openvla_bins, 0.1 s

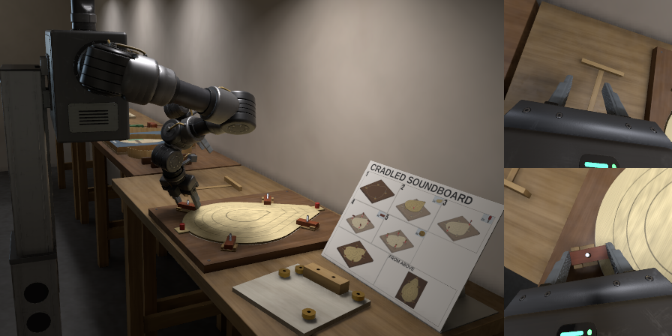R -211 114 1648, 21 70 69, 90 14 -42, 65. L -184 -80 1995, 49 71 51, 52 23 -82, 56. Base. Camera 593, 4 -97 -26

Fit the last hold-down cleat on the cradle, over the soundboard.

128 129 128 128 128 128 127 128 128 128 128 128 128 129 128 128 128
